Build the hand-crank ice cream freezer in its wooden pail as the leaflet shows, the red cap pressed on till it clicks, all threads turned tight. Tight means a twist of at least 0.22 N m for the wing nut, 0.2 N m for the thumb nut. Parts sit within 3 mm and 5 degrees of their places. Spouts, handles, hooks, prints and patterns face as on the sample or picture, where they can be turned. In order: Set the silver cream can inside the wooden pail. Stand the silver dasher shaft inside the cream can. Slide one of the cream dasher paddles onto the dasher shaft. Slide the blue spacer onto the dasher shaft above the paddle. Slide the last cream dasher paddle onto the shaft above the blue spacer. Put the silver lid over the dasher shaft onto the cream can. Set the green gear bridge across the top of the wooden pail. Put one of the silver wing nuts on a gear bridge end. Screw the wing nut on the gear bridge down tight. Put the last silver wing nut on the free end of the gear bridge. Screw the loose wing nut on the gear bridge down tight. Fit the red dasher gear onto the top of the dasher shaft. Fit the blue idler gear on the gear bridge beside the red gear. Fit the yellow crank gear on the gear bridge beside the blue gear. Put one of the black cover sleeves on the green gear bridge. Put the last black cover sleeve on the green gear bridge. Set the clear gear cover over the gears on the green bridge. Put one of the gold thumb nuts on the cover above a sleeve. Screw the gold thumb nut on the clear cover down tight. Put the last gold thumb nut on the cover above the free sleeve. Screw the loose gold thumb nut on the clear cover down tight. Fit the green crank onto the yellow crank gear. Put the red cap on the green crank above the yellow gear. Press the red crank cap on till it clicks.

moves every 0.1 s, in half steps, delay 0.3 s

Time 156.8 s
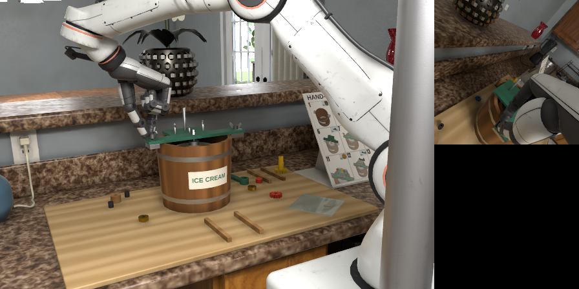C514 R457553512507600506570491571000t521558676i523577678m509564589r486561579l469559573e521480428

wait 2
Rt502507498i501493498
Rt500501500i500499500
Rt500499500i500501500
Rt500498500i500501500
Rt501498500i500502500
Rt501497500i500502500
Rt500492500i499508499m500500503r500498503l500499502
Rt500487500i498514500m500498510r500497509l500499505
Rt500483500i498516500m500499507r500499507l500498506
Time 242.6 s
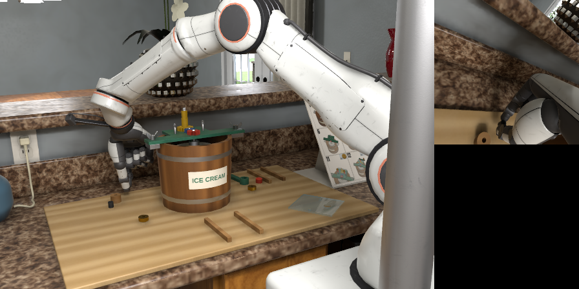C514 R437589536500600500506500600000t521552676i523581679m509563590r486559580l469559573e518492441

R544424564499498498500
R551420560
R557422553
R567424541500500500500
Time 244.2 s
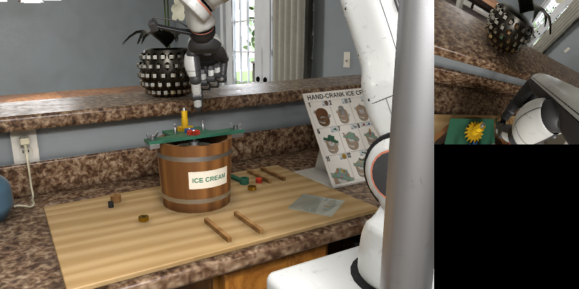C514 R490541537499600501507499600000t524553677i523582679m509564589r486561580l468560572e555462421

hold
hold
Rt498512496
hold
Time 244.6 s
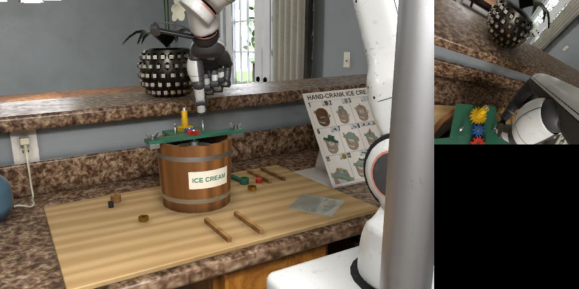C514 R491544533500600500507500600000t524553677i523582679m509564589r486561580l468560572e557461419

hold
R501498497
hold
R501500497
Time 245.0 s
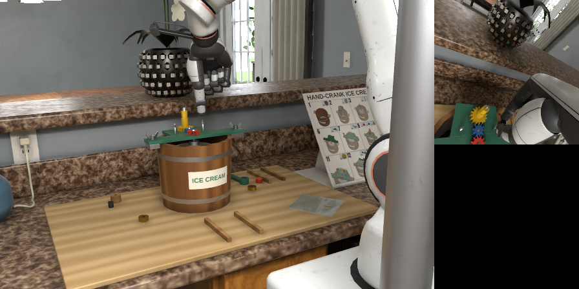C514 R491544533500600500507500600000t523553677i523582679m509564589r486561580l468560572e556462419

hold
hold
hold
R502500499502500499500
R504504499504500499500
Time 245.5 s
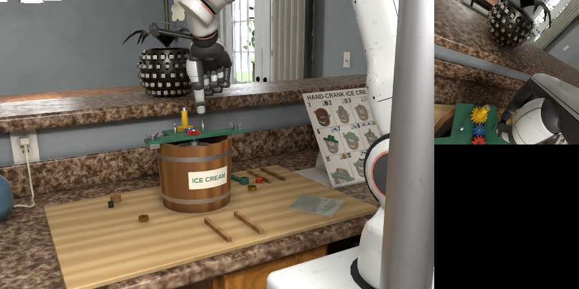C514 R490544533500600500507500600000t523553677i523582679m509564589r486561580l468560572e556462419

R503508497506500498500
R503508497
R503508497502500499500
R504510499
R502510499
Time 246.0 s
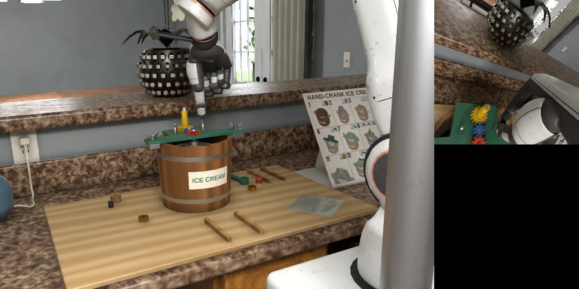C514 R491545533502600503507497600000t523553677i523582679m509564589r486561580l468560572e556461419

R502508499
R502508499
R504510499
R504510499
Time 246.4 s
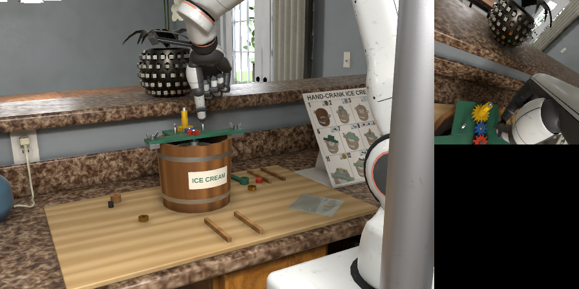C514 R491548533502600503507497600000t523553677i523582679m509564589r486561580l468560572e556462419

R504510499
R501510497
R501510497
R502508499
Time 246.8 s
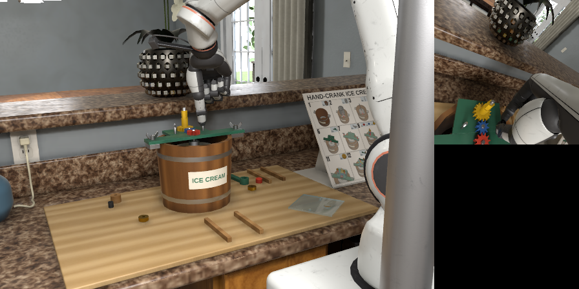C514 R491550533502600503507497600000t523553677i523582679m509564589r486561580l468560572e556462419

R504508499
R504508499t498512496i502486495
R502506499
hold
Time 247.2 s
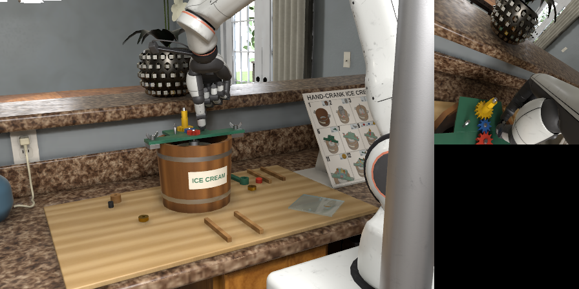C514 R491553533502600503507497600000t523553677i523582679m509564589r486561580l468560572e555462420

R504498499
hold
hold
hold
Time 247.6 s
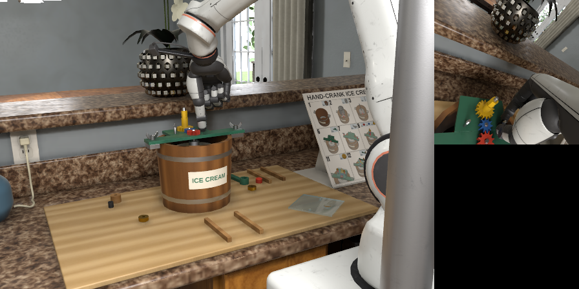C514 R491554533502600503507497600000t522552677i523581678m509564589r486561580l468560572e555462420

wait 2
R501498497t499506498i501493498
Rt500499500i500499500
Ri500501500
Rt500499500i500501500
Rt500498500i500502500
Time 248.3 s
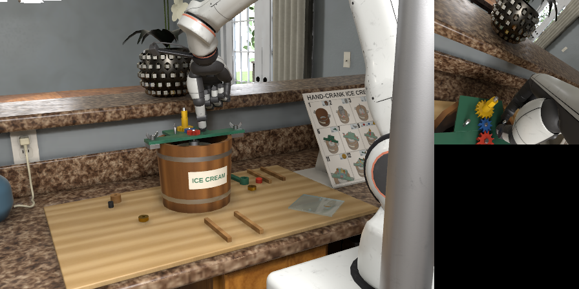C514 R491554533502600503507497600000t522551677i522582679m509564589r486561580l468560572e555462420

Rt500497500i500502500
Rt499495500i499504499m500499506r500497504l501497503
Rt499495500r500496505l500498504
Rt499496500m500498511r500498509l501497508
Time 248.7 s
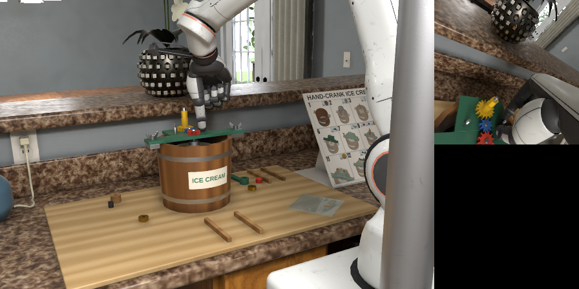C514 R491554533502600503507497600003t522550677i522584679m509564589r486561580l468560572e555462420

Rt499497500m500500506r500499506l501499505
Rm499501506
Ri500499500m499500503r500500503l501500502
R502496499m500500503r500500503l500500502
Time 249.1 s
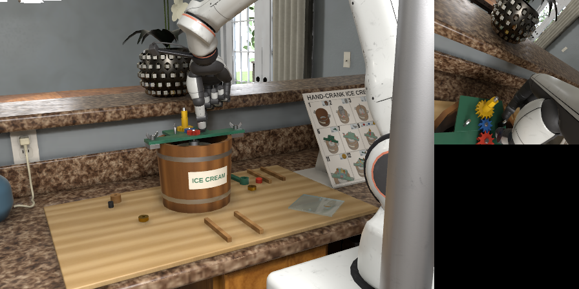C514 R491554533502600503507497600009t521545676i522588678m509562599r486558588l469556580e555462420

Rm500500503r500500503l500500502
Rt500501500m500500503r500500503l500500503
Rt500502500m499500503l501500502
R504498499
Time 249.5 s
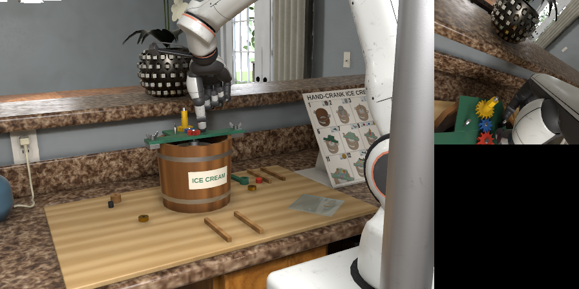C514 R491553533502600503507497600010t521544676i522587678m509562602r486557591l469556582e555462420

Rl501499501
Ri501500500
hold
R504498499
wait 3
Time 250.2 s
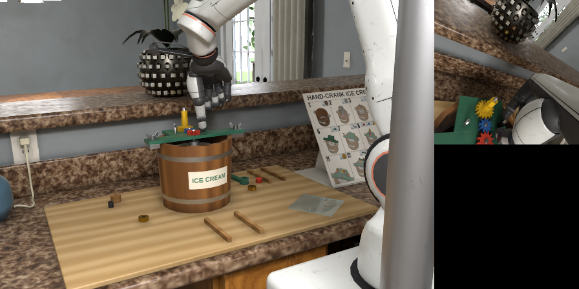C514 R491553533502600503507497600008t521545677i523587678m508562606r486557594l470555585e555462420

R502486499
R501470497
R493448494501496497500
R483430489501490497500
R463420482499482496500
R443426475498474494500
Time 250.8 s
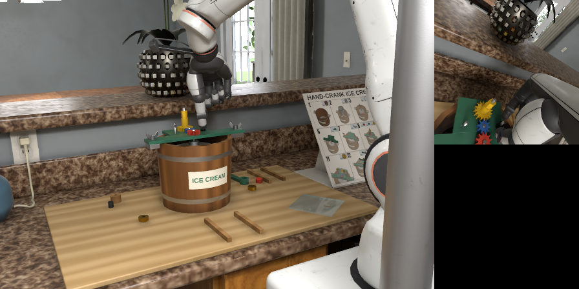C514 R490547533502600503506496600008t521545677i523587678m508562606r486557594l470555585e556462419

R425442471499468492500
R414462471499468492500
R409492471499468492500
R407520469500468494500
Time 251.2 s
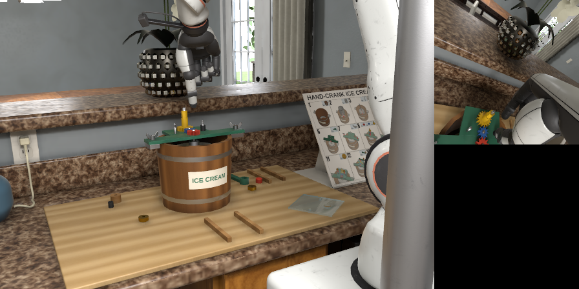C514 R480533529506600504491497600008t521545677i523587678m508562606r486557594l470555585e554462418

R415546473500472496500
R425562477501474497500
R436574479501476497500
R443582481501478497500
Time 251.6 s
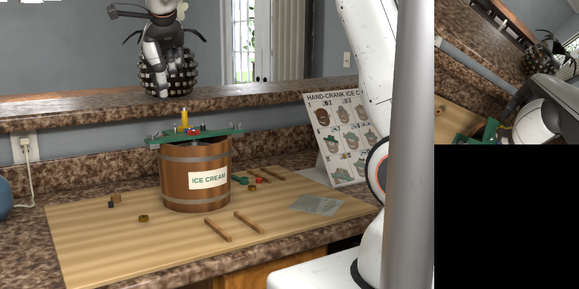C514 R458535522512599506465499594008t521545677i523587678m508562606r486557594l470555585e545465422

R448588481502482499500
R457592484502484499500
R462594485502484499500
R465598486502484499500
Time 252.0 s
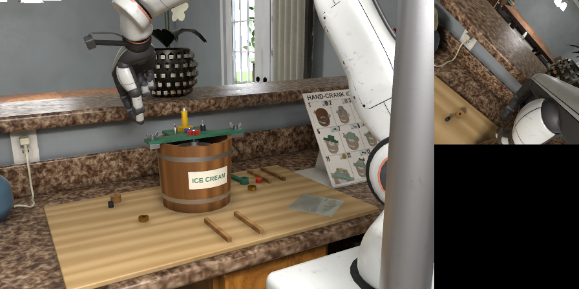C514 R444553518515598509450500586008t521545677i523587678m508562606r486557594l470555585e537470425

R467598487502486499500i499500500
R469596486503486501500
R474588489503488501500
R481578490501490502500
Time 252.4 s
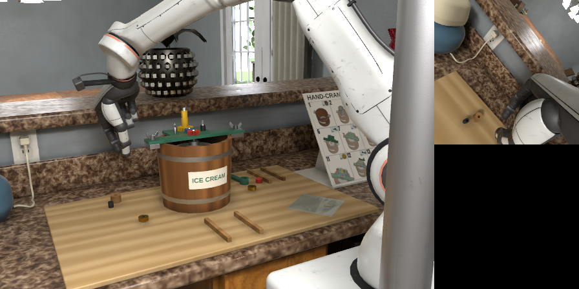C514 R436571516517598511441501580008t521545677i523587678m508562606r486557594l470555585e529475428

R491558493501494502500
R499536498
R504516499
Ri501500500
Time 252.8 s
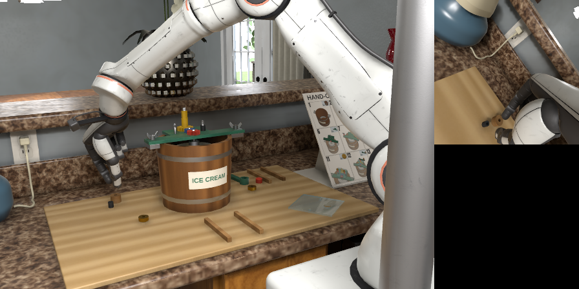C514 R430589513516598514434501575008t521545677i522587678m508562606r486557594l470555585e523481431

hold
Rm499500500
hold
R500502500
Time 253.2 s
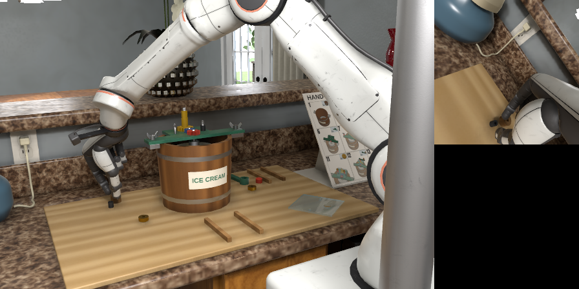C514 R430593513516598514434500575008t521545677i524587678m508562606r486557594l470555585e523481431

R497506499
R497508499
R497508499
R499508498
R502508499m499500500
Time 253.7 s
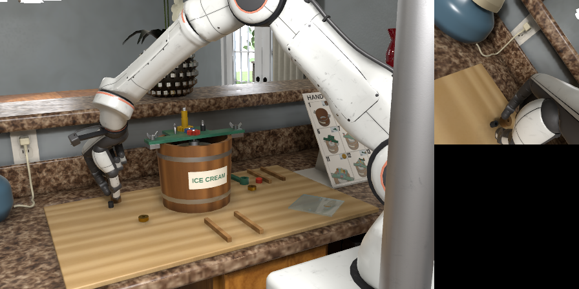C514 R429595513516598514434500575008t521545677i524587678m507562606r486557594l470555585e522482432

R502508499
R502508499
R502508499i501500500
R504510499
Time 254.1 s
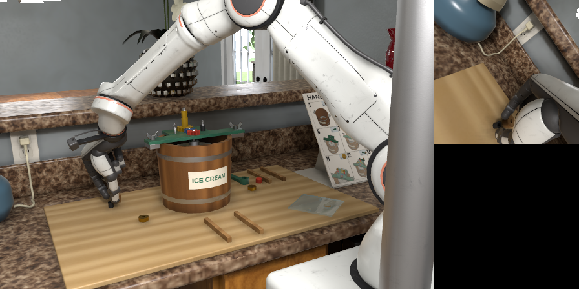C514 R429597513516598514434500575008t521545677i524587678m507562606r486557594l470555585e521483432

R504510499
R502508499
R502508499
R504498499
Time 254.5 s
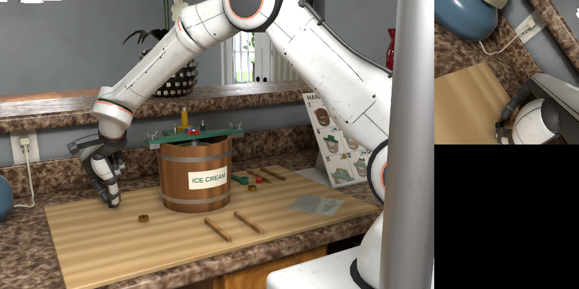C514 R429599513516598514434500575008t521545677i525587678m507562606r486557594l470555585e520484433

Ri499502501m499500500
Ri498502501
hold
R502498499i499503500
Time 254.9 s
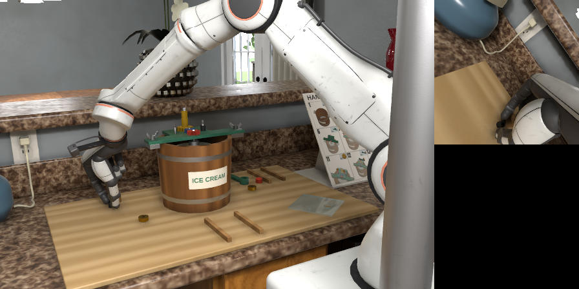C514 R429599513515598514434500575008t521545677i524586678m506562606r486557594l470555585e520484433

Rm499500500
Rt500503500i501497500
Rt500505500i502497500m498499500
Ri503497500
Rt500505500i502496500
Rt500504500m499500499
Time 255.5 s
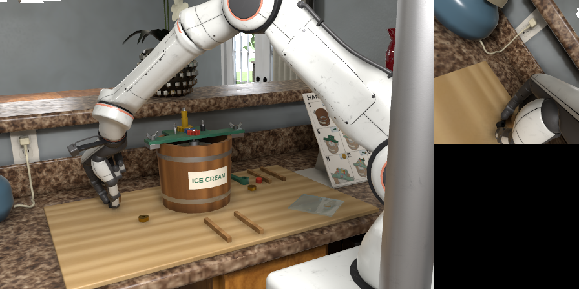C514 R428599513516598514434500575003t521549677i526584678m505562606r486557594l470555585e520484433

Rt500502500i499500500m500500499
Rt501504498i499497498m501500499r500500499l500500499
Rt501508497i499493497m502500496r500500496l501501497
Rt502511496i500489496m502499495l501501496
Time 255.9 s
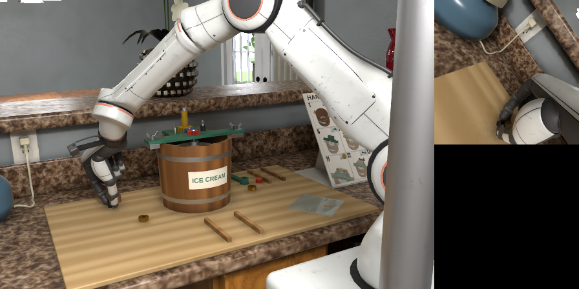C514 R428599513515598514434500575000t521551677i527582679m504562605r486557594l470555585e520484433

Ri500490497m502500495r500500496l501501496
Rt502506498i499494498m502500495r500500496l501501496
Rt501502500i498497499m501500496r500500496
Rm501500496r500501496l500501497
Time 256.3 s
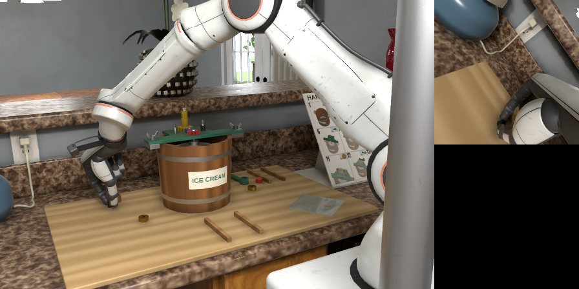C514 R428599513516598514434500575000t521553676i526582678m507562600r486557589l470556580e520484433

R504494499m501500496r500501496l500500497
R504486499t501505499m501501496l500501497
R504472500i499496499r499502498l500501498
R507448502501498502500
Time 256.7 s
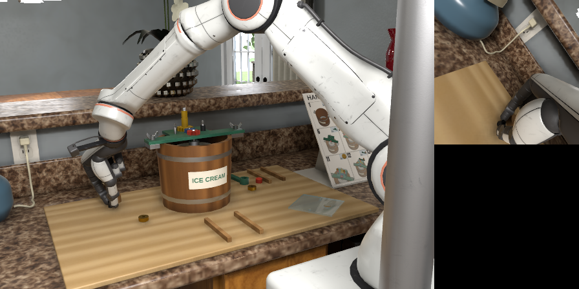C514 R429599513516598514434500575000t521551676i524582677m508562595r486558585l470557577e520484433

R513428506501496502500
R525412510503494503500t500505498i501494498r500501499
R535402514504492505500
R541398516503494503500t499504499i500495499m500501499
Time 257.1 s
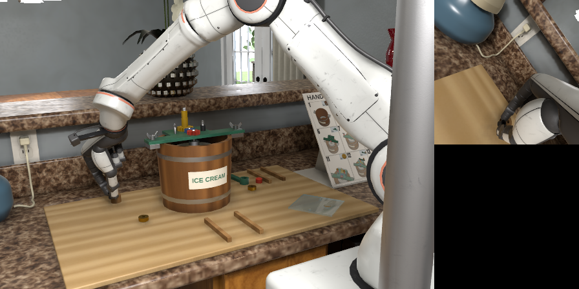C514 R430589514515598515433499574000t521552676i523582678m509563593r486559583l469558575e524480431

R541400518503496501500t500506499i501495499
R547404521502500499500t500507498i501493498m500501498r500501498l500501499
R555408520501502497500t501509497i502492497m500500498l500501498
R565414518499502496500t501509497i501490497m500500498r500501498
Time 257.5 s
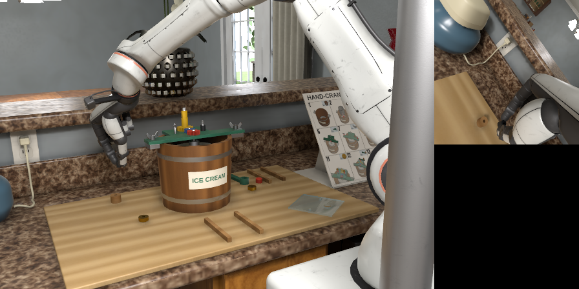C514 R437568518511598519429494570000t519552676i523582678m509563592r486560582l469558575e535471427

R573422517499504496500t501511497i501490497
R583434515497506497500i501489497
R590448512494506496500r499501499
R592462512494506496500i502489496
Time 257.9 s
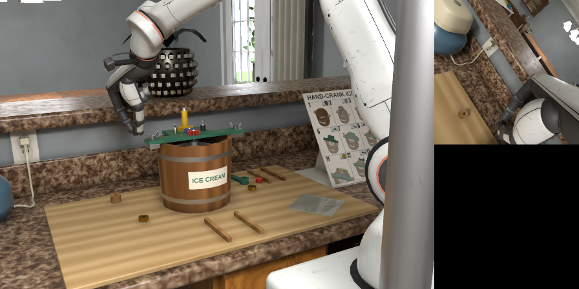C514 R453547523513597519431495572000t519552676i523581678m509564590r486561580l469559573e546465422

R582480507495504498500
R553502503495502498500
R526518501497502497500
hold
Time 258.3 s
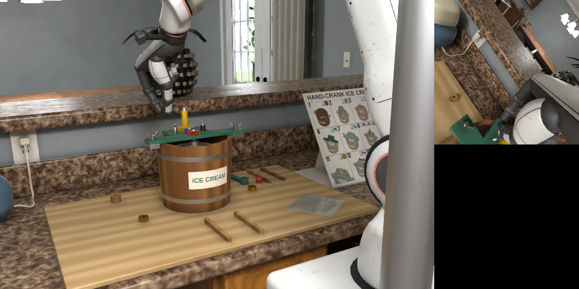C514 R469541524514598515433498574000t518552676i524581678m509564590r485561580l469559572e555461417

R504504499t501507498i500494498m500501499
Rt501506498i500495498
Rt502504499i500497499m500500501r500499500
R502500499m500499502r500499501l501499501
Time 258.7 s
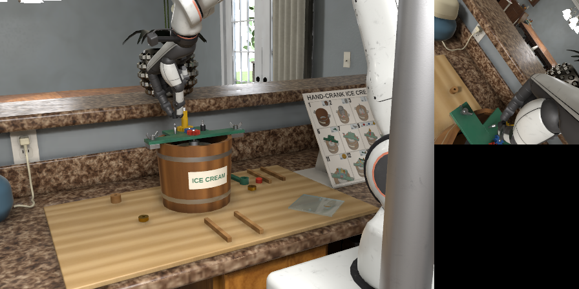C514 R472543525516598514433500575000t518552676i523581678m509564589r485561580l469559572e556461417

R504504499500502506500m500499503r500499502l501499502
R504508499502502510500t501505499
R506508498502502510500i501495499
R505510496502502510500i500496499
